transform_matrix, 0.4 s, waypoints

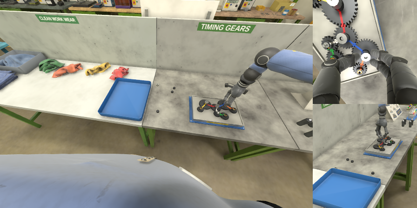R 763 -311 77, 1 0 -100, 98 -21 1, 29, tips 0 -26 176, 15 25 178, -15 26 178. Base. Camera 125 19 716, 55 21 -81, 35 -93 -1
matrix: 0.209 0.978 0.009 0.763 0.978 -0.209 -0.003 -0.311 -0.001 0.009 -1.000 0.077; gripper: 0.029; thumb: 0.000 -0.026 0.176; index: 0.015 0.025 0.178; middle: -0.015 0.026 0.178
base: 0.000 0.000 0.000

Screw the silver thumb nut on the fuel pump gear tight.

matrix: -0.488 0.873 0.000 0.764 0.873 0.488 0.002 -0.313 0.001 0.001 -1.000 0.078
